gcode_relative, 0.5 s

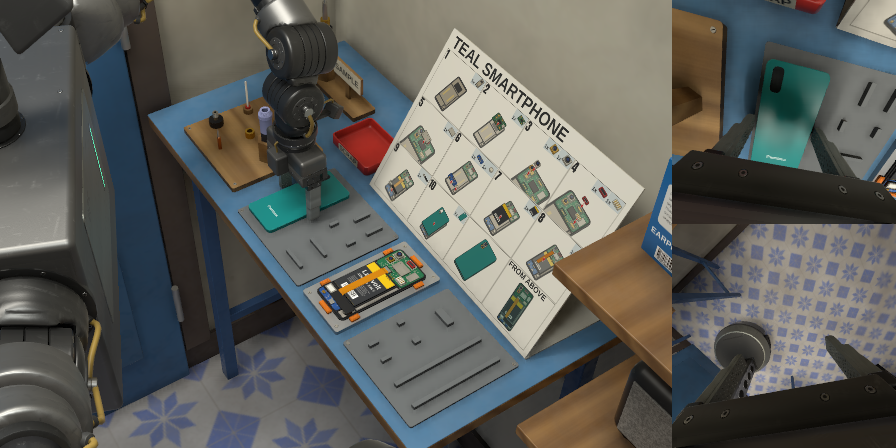R 372 -516 1058, 0 0 -100, 0 -100 0, 110. L 401 331 840, 1 0 -100, 37 -93 0, 79. Base. Camera 260 -795 1939, 12 69 -72, 98 -19 -1

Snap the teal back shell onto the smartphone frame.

T2 G91 G1 X0.1 Y0.0 Z0.3 A-0.3 B0.1 C0.0 S32.7
